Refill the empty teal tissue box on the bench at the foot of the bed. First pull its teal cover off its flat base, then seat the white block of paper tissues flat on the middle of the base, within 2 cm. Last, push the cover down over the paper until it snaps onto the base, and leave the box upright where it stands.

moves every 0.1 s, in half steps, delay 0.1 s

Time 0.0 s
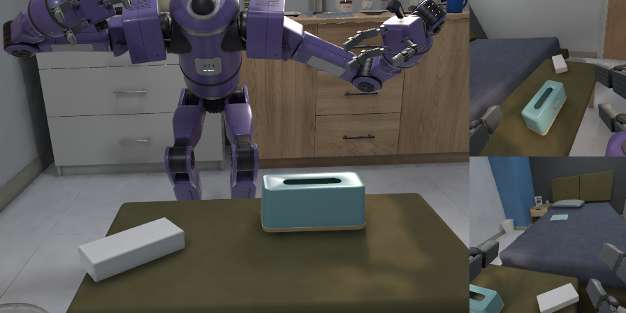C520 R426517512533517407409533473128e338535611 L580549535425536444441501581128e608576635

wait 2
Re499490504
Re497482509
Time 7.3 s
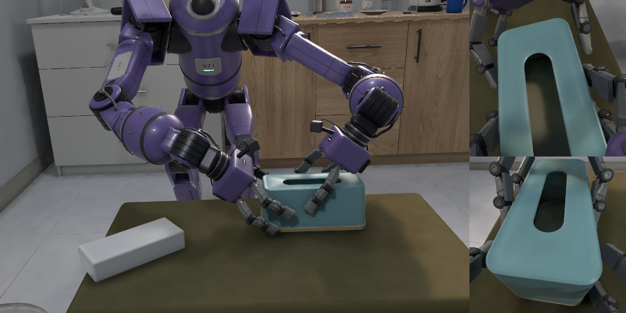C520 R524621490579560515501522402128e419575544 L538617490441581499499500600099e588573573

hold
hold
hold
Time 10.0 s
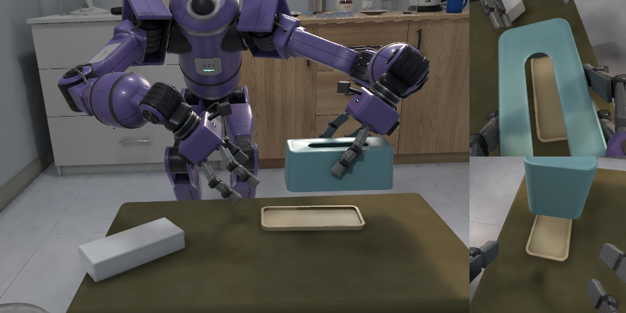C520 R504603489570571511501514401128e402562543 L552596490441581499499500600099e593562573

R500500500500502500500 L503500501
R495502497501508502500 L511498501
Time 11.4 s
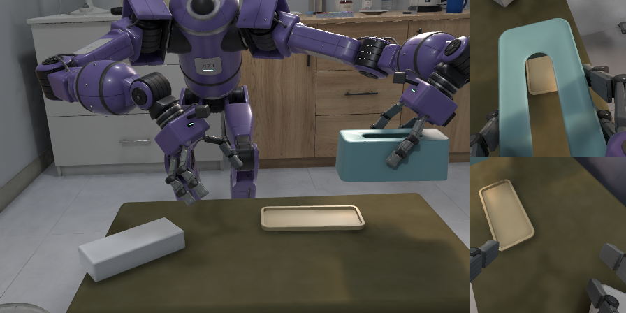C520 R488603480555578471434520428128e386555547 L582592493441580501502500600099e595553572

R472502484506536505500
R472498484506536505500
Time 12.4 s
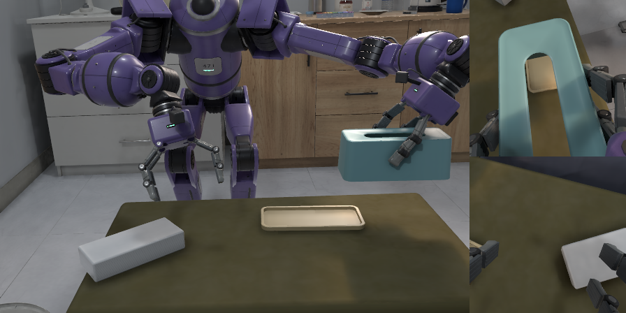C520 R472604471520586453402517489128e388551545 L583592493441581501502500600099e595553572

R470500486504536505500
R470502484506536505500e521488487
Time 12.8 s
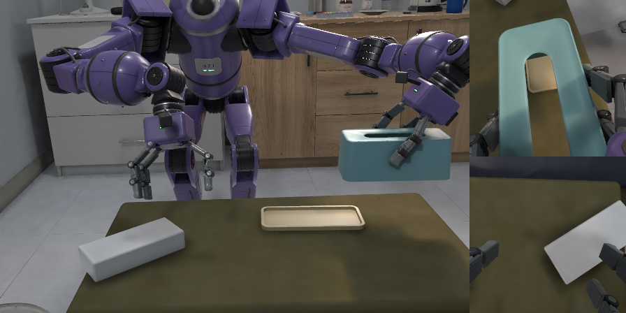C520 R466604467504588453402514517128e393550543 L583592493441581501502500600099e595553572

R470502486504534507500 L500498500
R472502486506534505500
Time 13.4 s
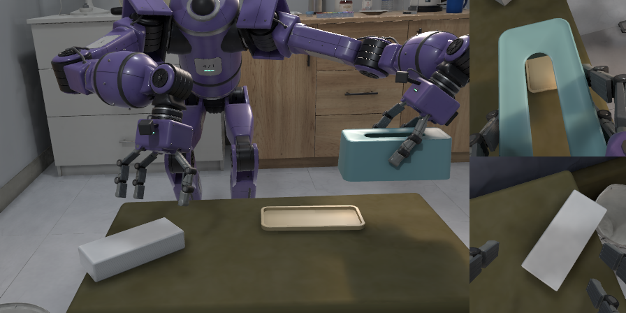C520 R456606462481590461417507556128e402550539 L583592493441581501502500600099e595553572

R468514485506536505500
R468520485504534505500e537514492
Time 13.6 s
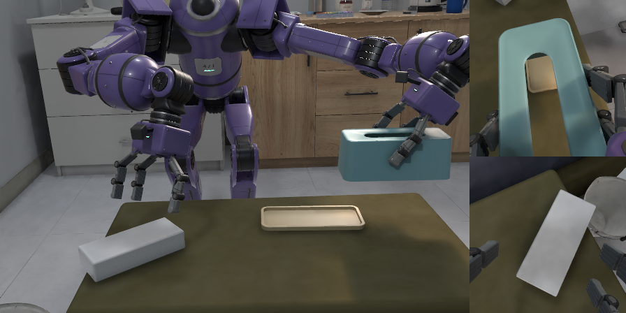C520 R453607461475591466426504567128e406551538 L583592493441581501502500600099e595553572

R470526484504530505500e539522496
R476524489504522505500e530518497
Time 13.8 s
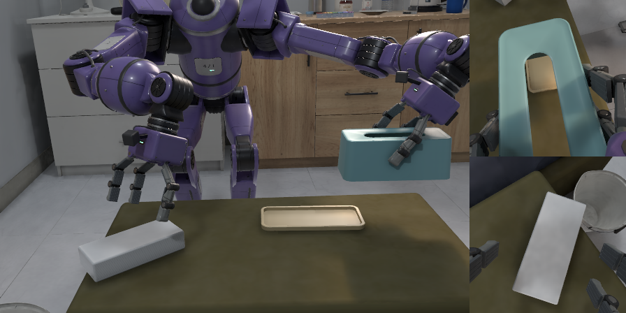C520 R450609459471591470432502573128e408552538 L583592493441581501502500600099e595553572

R483516493501516504500
hold
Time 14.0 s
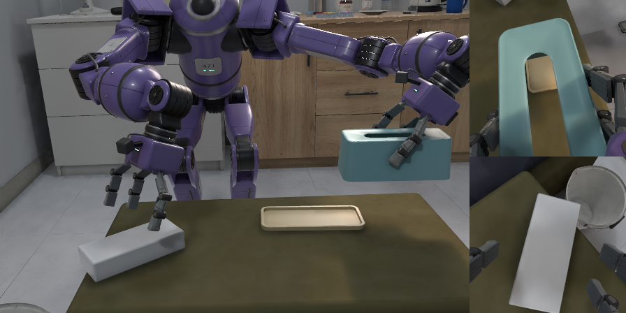C520 R447612458467591474439500579128e412554538 L583592493441581501502500600099e595553572

hold
hold
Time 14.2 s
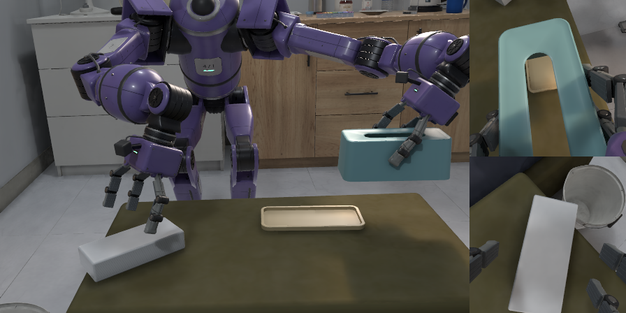C520 R447612458466591474440500580128e413554538 L583592493441581501502500600099e595553572

R500500500500500500500
R498504501500500500496
R497520499
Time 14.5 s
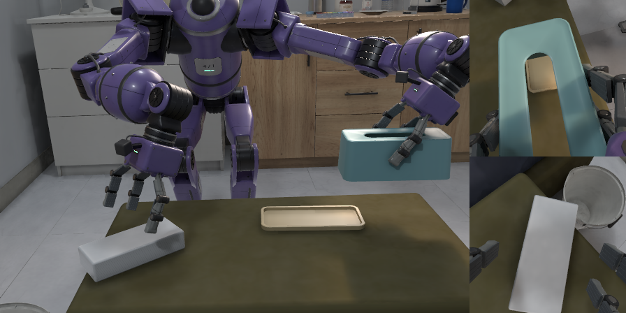C520 R447612458466590474440500580128e412554538 L583592493441581501502500600099e595553572

R497538499500500500482
R497546499
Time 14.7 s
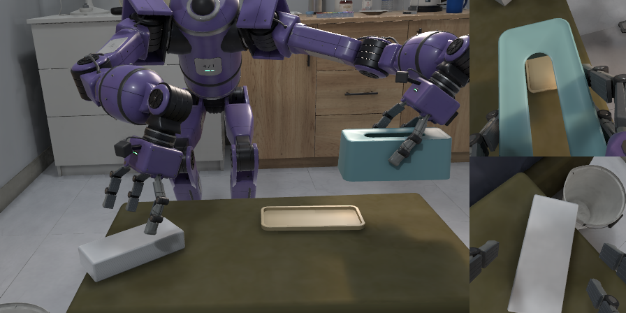C520 R447615458466590474440500580126e413556538 L583592493441581501502500600099e595553572

R500540500
R498522501
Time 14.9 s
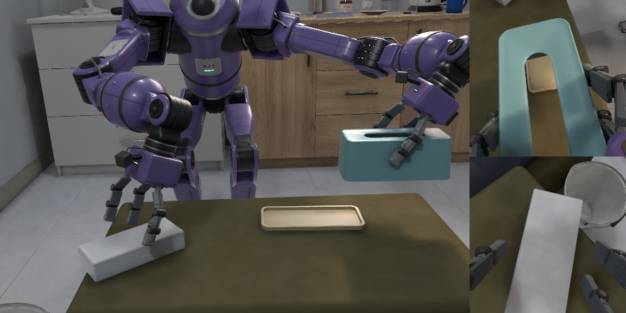C520 R446620458466591475440500580110e414558538 L583592493441581501502500600099e595553572

R500506500
hold
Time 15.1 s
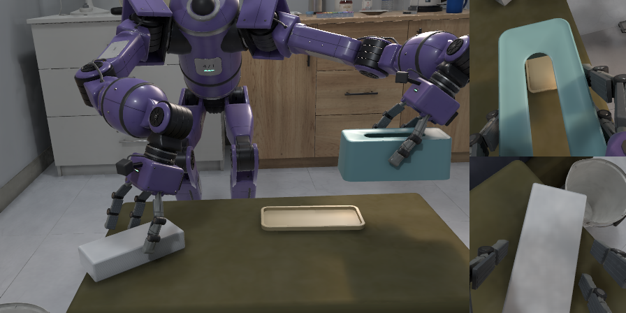C520 R446622458466590474440500580110e414559539 L583592493441581501502500600099e595553572

R500500500500500500460
R500500500500500500460
R500500500500500500460
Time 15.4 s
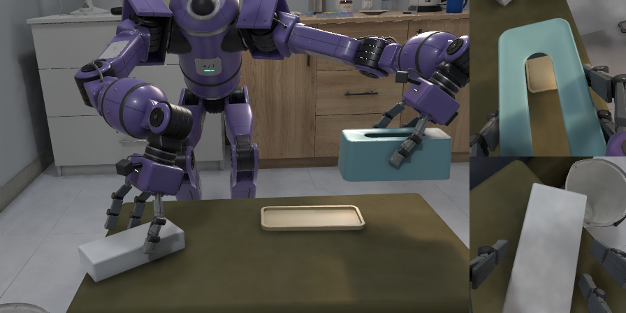C520 R446622458466590474440500580110e414559539 L583592493441581501502500600099e595553572

hold
R500500500500500500462
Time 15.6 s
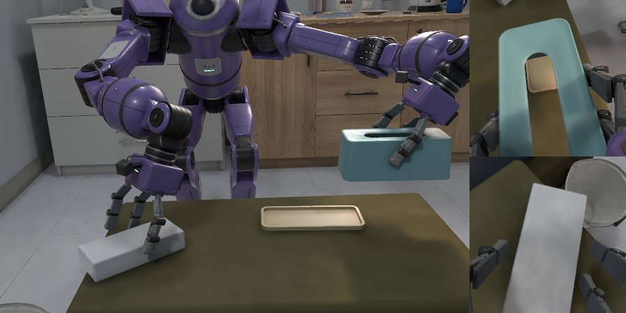C520 R446622458466590474440500580099e414559539 L583592493441581501502500600099e595553572

hold
hold
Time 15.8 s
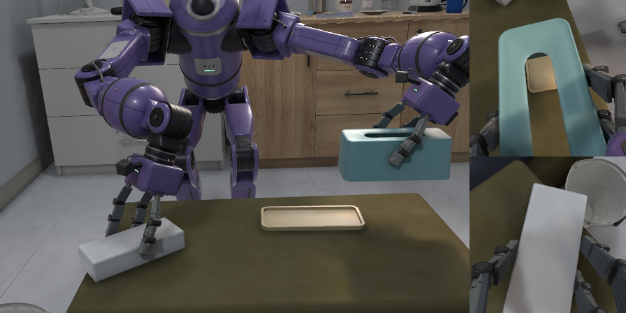C520 R446622458466590474440500580080e414558538 L583592493441581501502500600099e595553572

hold
hold
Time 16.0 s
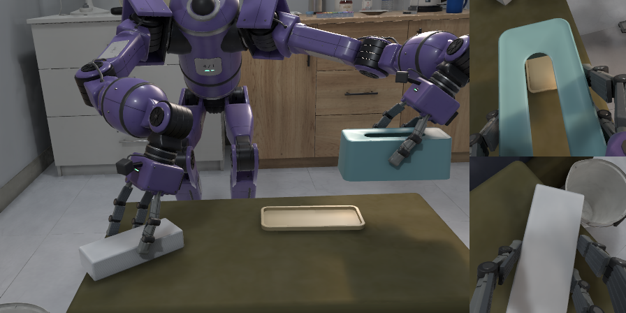C520 R447622458466590474440500580074e414558538 L583592493441581501502500600099e595553572

hold
R504484501502500499492
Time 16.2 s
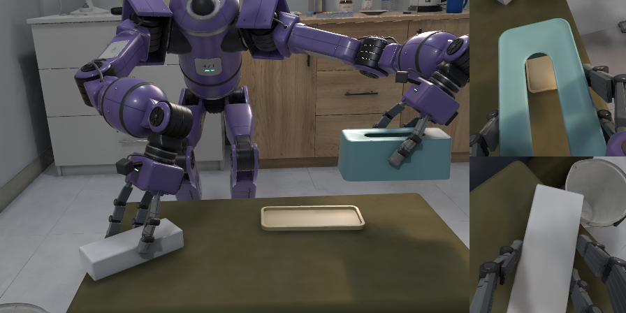C520 R447622458466590474440500580074e414558538 L583592493441581501502500600099e595553572

R512464505502498499500
R528450508500488500500
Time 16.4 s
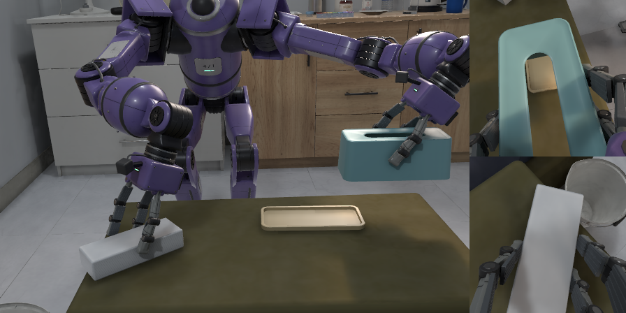C520 R447619458466591475440500580073e414557538 L583592493441581501502500600099e595553572

R540450515500478500500
R547468515500470500504
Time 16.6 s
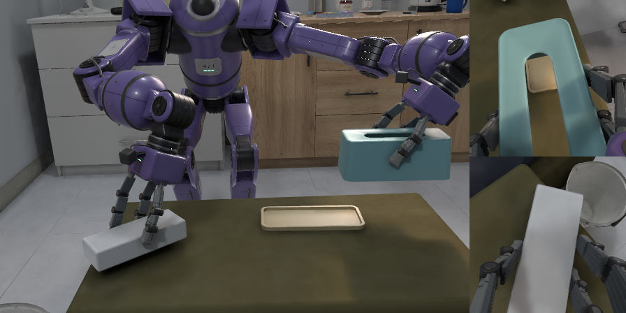C520 R451614459468591472435500576073e413555538 L583592493441581501502500600099e595553572

R547488515500466500500
R547500515500464500500
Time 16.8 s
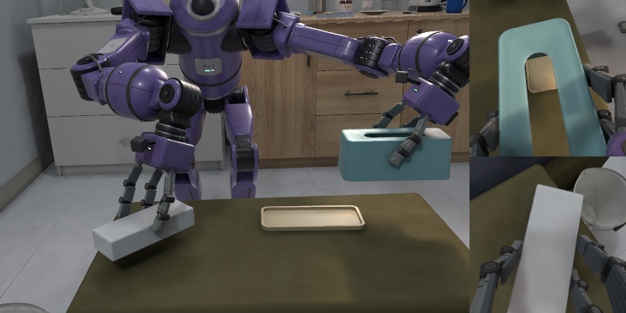C520 R456611461471591469426500567073e412554538 L583592493441581501502500600099e595553572

R547500515500464500500
R545500515500464500500
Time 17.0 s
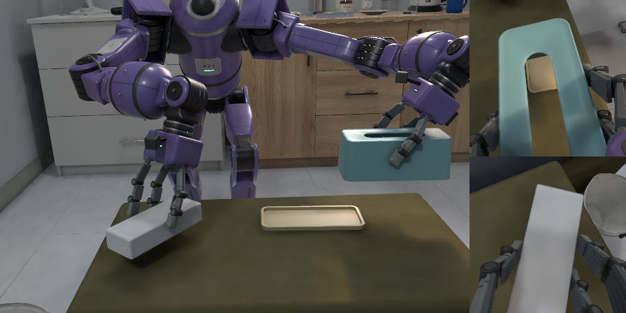C520 R461611463476590465417500556073e411555538 L583592493441581501502500600099e595553572

R545500515502464499500
R545500515502464499500
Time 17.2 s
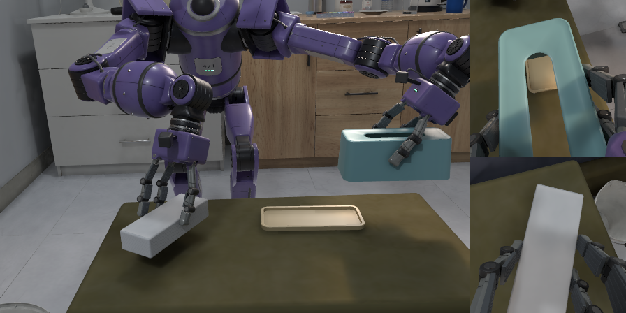C520 R466611464481590462410500544073e410555538 L583592493441581501502500600099e595553572

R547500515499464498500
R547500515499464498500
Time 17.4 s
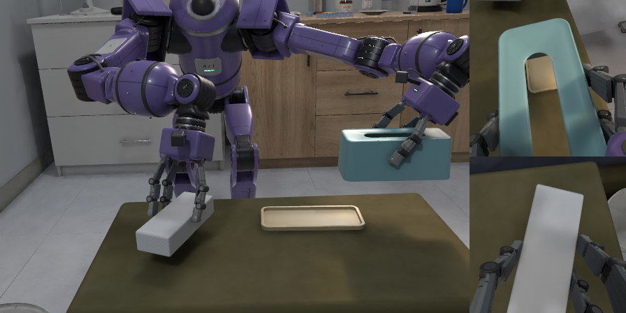C520 R471611466486591460405499531073e410555538 L583592493441581501502500600099e595553572

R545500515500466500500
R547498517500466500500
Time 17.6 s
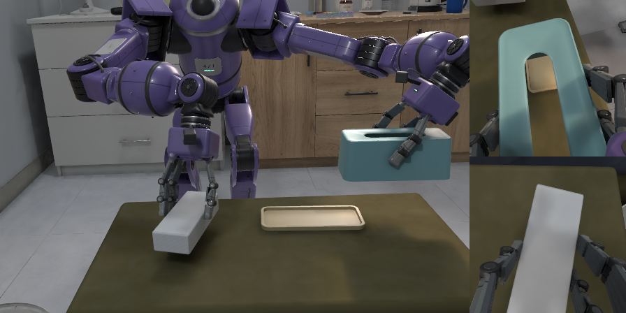C520 R475611467491591458402500521073e409555538 L583592493441581501502500600099e595553572

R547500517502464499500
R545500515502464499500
